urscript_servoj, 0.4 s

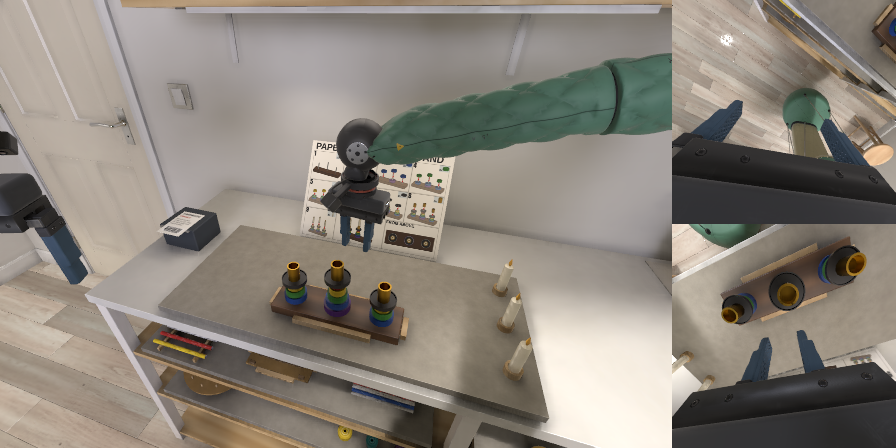R joints 114 35 -113 115 -76 74 102, 675 -64 192, 0 1 -100, 47 88 1, 36. L joints 124 81 -98 140 -67 102 -119, 447 363 326, 0 0 -100, 0 -100 0, 110. Torso joints 606. Camera 150 0 585, 83 -3 -55, -4 -100 0
servoj([1.9838, 0.6099, -1.9638, 2.0089, -1.3296, 1.2904, 1.7861]) # right
rq_move(171) # right
servoj([2.1663, 1.4108, -1.7121, 2.4450, -1.1686, 1.7763, -2.0716]) # left
rq_move(0) # left
set_torso([0.606])

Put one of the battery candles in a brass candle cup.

servoj([1.9892, 0.7807, -1.9894, 2.0459, -1.3626, 1.3312, 1.3731]) # right
servoj([2.1664, 1.4119, -1.7120, 2.4444, -1.1688, 1.7774, -2.0729]) # left
